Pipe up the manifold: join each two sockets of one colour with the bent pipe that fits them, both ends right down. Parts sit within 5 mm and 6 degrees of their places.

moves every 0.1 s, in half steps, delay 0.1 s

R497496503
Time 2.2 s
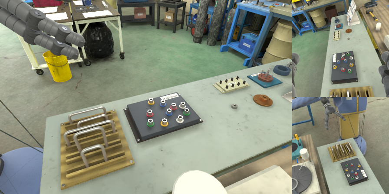C539 R458524345577550540529529409152t500408677i515590678m485590678e383519213

R498500505
R503512512499498503500
R509532527498498505500
R518554542498496510500e525518518
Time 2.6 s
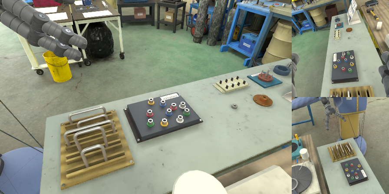C539 R459526347576551541529529409152t500408677i515590678m485590678e384520213

R521574554495494513500e534520524
R519586559493494514500e541522530
R515592561492494512500e542524536
R510590559494494511500e536528533
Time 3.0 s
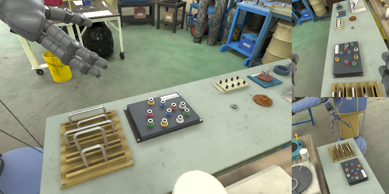C539 R464548360568561541530528409152t500408677i515590678m485590678e397525223

R504578550494494511500e531526532
R501560539495496509500e523522523
R498536525497498503500e509514511
R496514511498498501500
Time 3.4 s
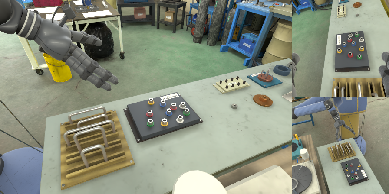C539 R465561368563566541531527409152t500408677i515590678m485590678e403529229

hold
hold
hold
R499496503
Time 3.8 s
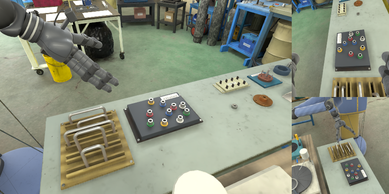C539 R465563369562567541532527409152t500408677i515590678m485590678e404529230

hold
hold
R495494504
R495492504
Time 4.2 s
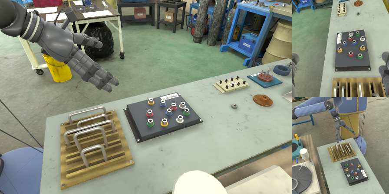C539 R465562369562567541532527409152t500408677i515590678m485590678e404529230

hold
hold
R494500502t500501500i500499500m500499500
R488508507498500501500t500509500i500491500m500491500e497488497
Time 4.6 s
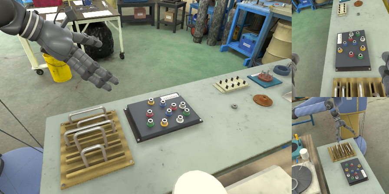C539 R465562369562567541532527409152t500408677i515590678m485590678e404529230

R481518512494502501500t500512500i500488500m500488500e511478504
R471530519486502502500t500511499i500489499m500489499e535480537
R465538524477502503500t500508499i500490499m500490499e559478566
R471534523476504504500t500506500i500489500m500489500e560454568
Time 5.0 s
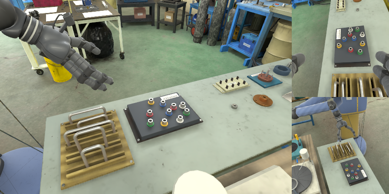C539 R460569372561571534531518407130t500422676i515575678m485575678e413524239

R477524518479504502500t500506500i500488500m500488500e548426556
R478520514482502503500t500506500i500488500m500488500e535412546
R476524510484502503500t500507500i500488500m500488500e529414546
R477524512482502503500t500508500i500488500m500488500e527410558
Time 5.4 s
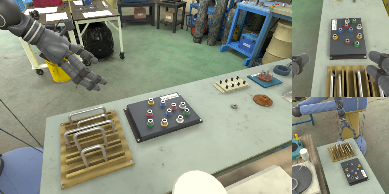C539 R456574375561576524529507405110t500429677i515562678m485562678e420510249

R474528516479502507500t500509500i500488500m500488500e531400578
R473526518476502506500t500509500i500488500m500488500e533388597
R472530521475502507500t500509500i500488500m500488500e533396612
R467538521473504509500t500510500i500488500m500488500e532410625
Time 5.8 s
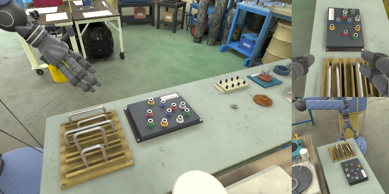C539 R450583378558581510528492404082t500441677i515546678m485546678e430482274

R467542519473504509500t500510500i500488500m500488500e527424634
R467544519471502508500t500511500i500488500m500488500e524438638
R467546519472502510500t500512500i500488500m500488500e519458640
R467548521472502510500t500512500i500488500m500488500e516474639
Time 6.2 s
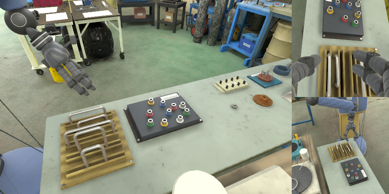C539 R444592381554584494527476407058t500453677i515533678m485533678e435470298

R467552519469502513500t500512500i500489500m500489500e512488639
R464558518467502514500t500512500i500495500m500495500e509502642
R470560515471502513500t500512500i500496500m500496500e499502635
R475556508475502513500t500512500e488490623
